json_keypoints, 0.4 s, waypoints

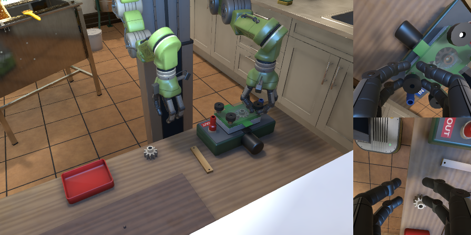R 395 -220 979, 0 0 -100, 98 18 0, 34, tips 18 -25 147, 18 25 146, -18 25 146, -18 -25 147. L 533 45 996, 0 0 -100, -77 -63 0, 8, tips 18 14 144, 18 -10 143, -18 -21 146, -18 23 146. Base. Camera 1087 -517 1548, -71 34 -61, 45 89 -3
{"right": {"points": [395.9, -220.1, 1099.3, 368.6, -225.2, 979.4, 422.1, -215.6, 979.2], "thumb": [18.4, -25.4, 146.5], "index": [18.4, 24.9, 146.3], "middle": [-18.4, 25.3, 146.3], "ring": [-18.4, -25.3, 146.6]}, "left": {"points": [532.4, 45.0, 1115.9, 522.0, 36.1, 995.8, 543.4, 53.7, 995.9], "thumb": [18.4, 13.6, 143.6], "index": [18.4, -10.1, 142.5], "middle": [-18.4, -21.3, 146.4], "ring": [-18.4, 22.6, 146.1]}, "base": [0.0, 0.0, 0.000]}

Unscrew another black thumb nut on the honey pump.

{"right": {"points": [395.9, -220.1, 1099.3, 368.4, -225.3, 979.4, 422.4, -215.6, 979.2], "thumb": [18.4, -24.8, 146.5], "index": [18.4, 24.8, 146.3], "middle": [-18.4, 25.7, 146.4], "ring": [-18.4, -24.7, 145.8]}, "left": {"points": [535.6, 49.1, 1118.5, 528.5, 37.6, 998.5, 543.8, 60.0, 998.5], "thumb": [18.4, 13.7, 143.9], "index": [18.4, -9.9, 142.8], "middle": [-18.4, -9.0, 142.6], "ring": [-18.4, 9.8, 141.7]}, "base": [0.0, -0.1, 0.000]}
